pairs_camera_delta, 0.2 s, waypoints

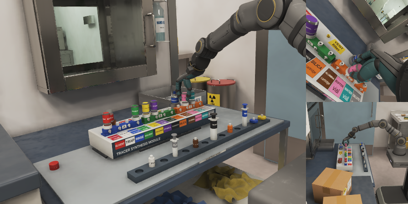R 121 -16 1032, 6 96 26, -61 -17 77, 15, tips 11 24 104, 20 50 105, 5 53 104. Base. Camera 1145, -7 -97 -25

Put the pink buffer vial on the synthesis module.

position x=+0 y=-3 z=-1 rotation rx=-1.4 ry=-0.6 rz=-0.4 grip=+3 thumb thumb_x=+0 thumb_y=-1 thumb_z=+0 index index_x=+0 index_y=+2 index_z=+0 middle middle_x=+0 middle_y=+1 middle_z=+0 | base forward=+0 left=+1 turn_left=+0.0
